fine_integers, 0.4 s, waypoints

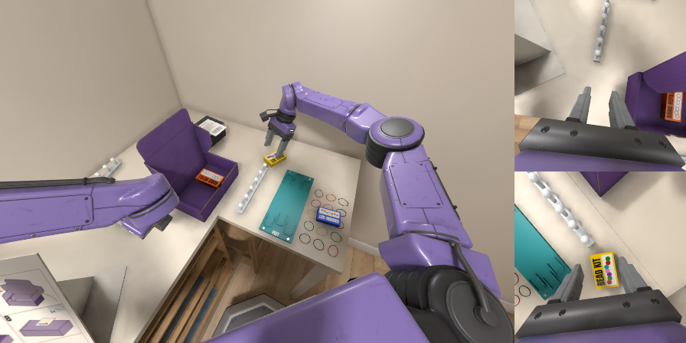R 628 -256 80, -9 30 -95, 96 29 0, 64. L 411 174 140, 34 36 -87, 73 -68 0, 35. Base. Head -18 50. Camera 124 -24 593, 61 -20 -77, -31 -95 0
62779,-25593,8029,-17109,-23048,-2715,6378,41118,17383,14025,-26181,-11347,-6984,3471,0,0,0,-3141,8739

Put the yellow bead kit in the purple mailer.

63636,-26771,7525,-16653,-23416,-2659,6377,41085,17377,14072,-26180,-11350,-6983,3471,1,0,-2,-3154,8753
